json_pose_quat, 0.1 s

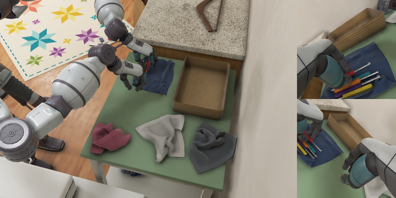R 718 16 106, 1 1 -100, 93 37 1, 13, tips 22 41 153, 30 75 154, 6 75 154. L 736 218 48, 19 2 -98, -98 -8 -19, 9, tips 21 -42 154, 30 -70 155, 5 -72 155. Camera 1004 -855 1079, -16 63 -76, 97 23 -1
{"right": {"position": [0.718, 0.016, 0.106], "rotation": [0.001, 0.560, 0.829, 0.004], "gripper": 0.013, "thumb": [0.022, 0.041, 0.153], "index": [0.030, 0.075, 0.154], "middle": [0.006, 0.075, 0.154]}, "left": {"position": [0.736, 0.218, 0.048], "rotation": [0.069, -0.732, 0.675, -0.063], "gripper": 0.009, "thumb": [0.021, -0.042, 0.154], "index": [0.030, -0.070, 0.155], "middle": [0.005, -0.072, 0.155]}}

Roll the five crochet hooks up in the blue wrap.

{"right": {"position": [0.718, 0.017, 0.106], "rotation": [0.001, 0.560, 0.828, 0.003], "thumb": [0.022, 0.042, 0.153], "index": [0.029, 0.075, 0.154], "middle": [0.006, 0.074, 0.154]}, "left": {"position": [0.712, 0.217, 0.048], "rotation": [0.092, -0.714, 0.688, -0.091], "gripper": 0.000, "thumb": [0.022, -0.050, 0.152], "index": [0.030, -0.065, 0.153], "middle": [0.005, -0.069, 0.154]}}
